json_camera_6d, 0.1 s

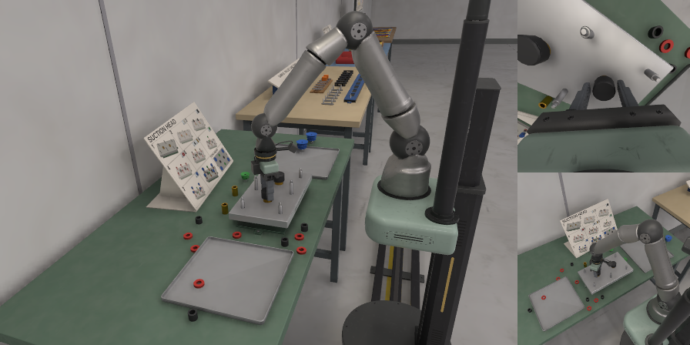R 28 64 1264, 5 90 44, 27 41 -87, 50. Base. Camera 700, -5 -90 -44
{"arm": {"position": [0.028, 0.064, 1.264], "rotation": [0.960, -0.165, 0.225, 0.274, 0.406, -0.872], "gripper": 0.050}, "base": [0.000, 0.000, 0.000]}

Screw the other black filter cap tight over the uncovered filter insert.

{"arm": {"position": [0.028, 0.064, 1.264], "rotation": [0.725, -0.335, 0.602, 0.686, 0.285, -0.669], "gripper": 0.050}, "base": [0.000, 0.000, 0.000]}
